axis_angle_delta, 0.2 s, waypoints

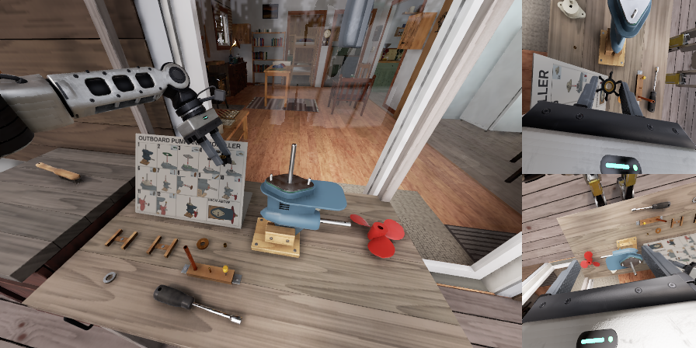R 268 -79 534, 0 0 -100, 0 100 0, 110. L 519 188 275, -9 -49 -87, -99 13 3, 39. Base. Head 9 36. Camera 126 14 523, 79 13 -59, 16 -99 0

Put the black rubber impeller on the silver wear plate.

left position: -0.1 -5.0 3.5; rotation: 0.00 0.00 1.00 2.0; gripper: 3.8
base: 0.0 0.0 0.0
